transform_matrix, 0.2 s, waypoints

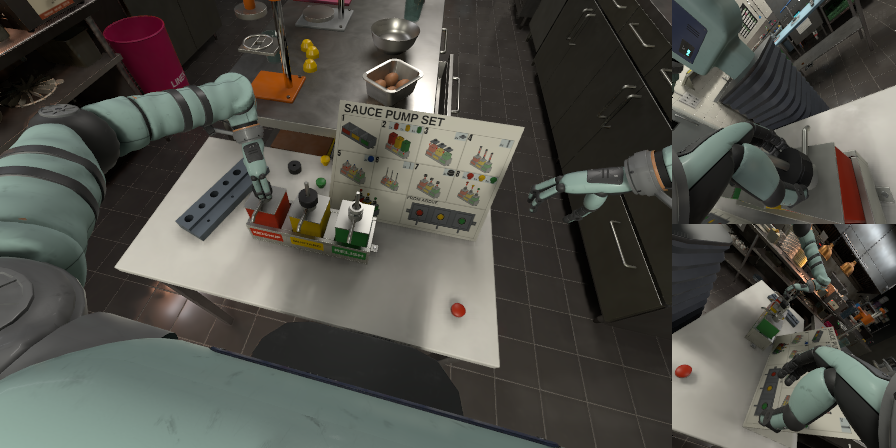R 441 -299 286, 0 0 -100, 26 97 0, 44, tips 12 11 105, 18 67 106, 3 67 106. L 442 293 186, 0 -1 -100, 80 60 0, 40, tips 12 -12 104, 20 -66 105, 5 -65 105. Base. Head 14 57. Camera 70 16 703, 51 13 -85, 24 -97 0
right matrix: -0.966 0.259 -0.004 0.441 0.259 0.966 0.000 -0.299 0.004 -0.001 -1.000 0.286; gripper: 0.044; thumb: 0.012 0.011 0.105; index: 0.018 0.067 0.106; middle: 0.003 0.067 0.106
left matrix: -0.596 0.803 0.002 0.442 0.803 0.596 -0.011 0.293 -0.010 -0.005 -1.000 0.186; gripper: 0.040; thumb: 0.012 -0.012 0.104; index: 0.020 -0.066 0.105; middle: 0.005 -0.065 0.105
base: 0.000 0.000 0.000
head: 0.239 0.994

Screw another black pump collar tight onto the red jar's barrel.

right matrix: -0.966 0.259 -0.003 0.441 0.259 0.966 0.000 -0.299 0.003 -0.001 -1.000 0.287
left matrix: -0.192 0.981 0.004 0.441 0.981 0.192 -0.002 0.293 -0.002 0.003 -1.000 0.187; gripper: 0.026; thumb: 0.012 -0.018 0.104; index: 0.020 -0.063 0.105; middle: 0.005 -0.062 0.105
head: 0.237 0.994
